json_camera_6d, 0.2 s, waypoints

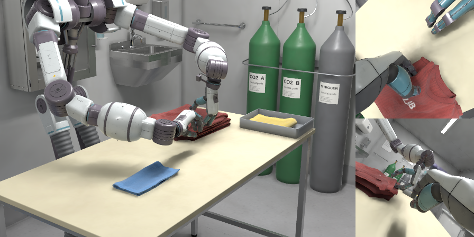R 72 53 2135, 43 47 77, 39 -86 31, 7, tips 21 44 153, 30 72 155, 6 72 155. L 79 -7 2314, -62 47 63, -51 -85 13, 36, tips 21 -30 154, 30 -86 155, 5 -87 155. Base. Camera 764, 0 -96 -29
{"right": {"position": [0.072, 0.053, 2.135], "rotation": [-0.811, -0.169, 0.560, 0.395, -0.865, 0.310], "gripper": 0.007, "thumb": [0.021, 0.044, 0.153], "index": [0.030, 0.072, 0.155], "middle": [0.006, 0.072, 0.155]}, "left": {"position": [0.079, -0.007, 2.314], "rotation": [-0.593, 0.238, -0.769, -0.511, -0.850, 0.130], "gripper": 0.036, "thumb": [0.021, -0.030, 0.154], "index": [0.030, -0.086, 0.155], "middle": [0.005, -0.087, 0.155]}, "base": [0.000, 0.000, 0.000]}

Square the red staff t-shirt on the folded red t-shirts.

{"right": {"position": [0.072, 0.053, 2.135], "rotation": [-0.808, -0.175, 0.562, 0.405, -0.859, 0.314], "gripper": 0.006, "thumb": [0.022, 0.045, 0.153], "index": [0.030, 0.071, 0.154], "middle": [0.006, 0.071, 0.154]}, "left": {"position": [0.078, -0.007, 2.314], "rotation": [-0.593, 0.237, -0.769, -0.516, -0.846, 0.137], "gripper": 0.032, "thumb": [0.021, -0.034, 0.154], "index": [0.030, -0.084, 0.155], "middle": [0.005, -0.084, 0.155]}, "base": [-0.001, 0.000, 0.000]}
